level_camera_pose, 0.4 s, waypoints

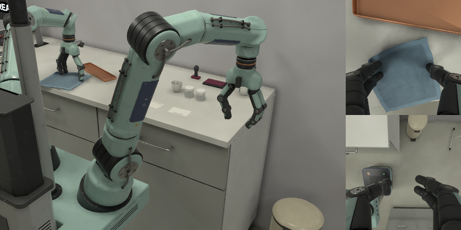R 230 584 1107, 0 100 0, 83 0 -55, 58, tips 0 -41 177, 15 39 178, -15 39 178. L -502 740 1841, -3 100 2, 80 4 -60, 111, tips 0 69 177, 15 -64 178, -15 -65 178. Camera 766, 1 46 89, 100 -2 0
R557646527500600500583500445058t500500500i500500500m500500500 L374685710497600502580504440111t500500500i500500500m500500500

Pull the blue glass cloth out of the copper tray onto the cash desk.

L374685711496600502580504440118t500504500i500496500m500495500
